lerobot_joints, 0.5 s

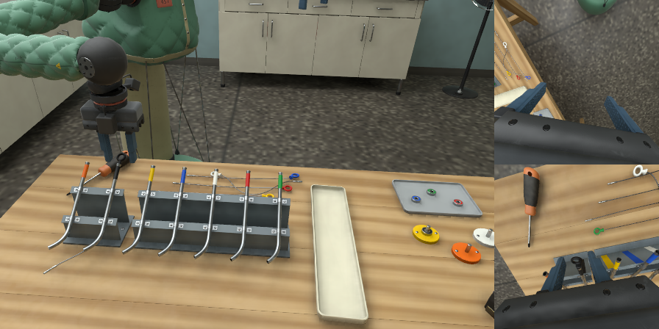R joints 59 75 -53 91 83 -96 68, 725 -692 134, -1 0 -100, 82 57 0, 42. L joints 106 18 -88 84 -75 98 -113, 814 -66 384, 0 0 -100, 0 100 0, 110. Torso joints 638. Camera 1365 -1078 568, -51 67 -54, 79 62 2
{"right_j1.pos": 59.0, "right_j2.pos": 75.5, "right_j3.pos": -53.4, "right_j4.pos": 90.7, "right_j5.pos": 82.6, "right_j6.pos": -96.2, "right_j7.pos": 67.5, "right_grip.pos": 39, "left_j1.pos": 106.5, "left_j2.pos": 18.4, "left_j3.pos": -88.3, "left_j4.pos": 83.8, "left_j5.pos": -75.4, "left_j6.pos": 98.1, "left_j7.pos": -113.3, "left_grip.pos": 100, "t1.pos": 637.8}

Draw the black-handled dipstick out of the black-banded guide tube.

{"right_j1.pos": 58.8, "right_j2.pos": 75.5, "right_j3.pos": -53.4, "right_j4.pos": 90.7, "right_j5.pos": 82.6, "right_j6.pos": -96.1, "right_j7.pos": 68.0, "right_grip.pos": 2, "left_j1.pos": 106.5, "left_j2.pos": 18.4, "left_j3.pos": -88.3, "left_j4.pos": 83.8, "left_j5.pos": -75.4, "left_j6.pos": 98.2, "left_j7.pos": -113.3, "left_grip.pos": 100, "t1.pos": 637.8}
